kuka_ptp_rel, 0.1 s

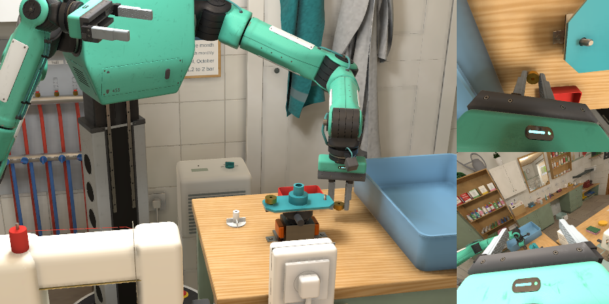R joints 42 34 -3 141 -118 73 28, 500 -166 504, 73 68 -7, 67 -72 -17, 110. L joints 60 43 -69 87 -111 87 1, 636 284 45, 0 -1 -100, -63 -77 1, 26. Torso joints 745. Base. Camera 1683 -671 733, -79 48 -37, 52 85 0

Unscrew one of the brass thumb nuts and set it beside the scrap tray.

L: PTP_REL {A1 -0.31, A2 0.10, A3 -0.57, A4 -0.37, A5 -0.09, A6 -1.25, A7 -5.23}
L: GRIP(0.0)
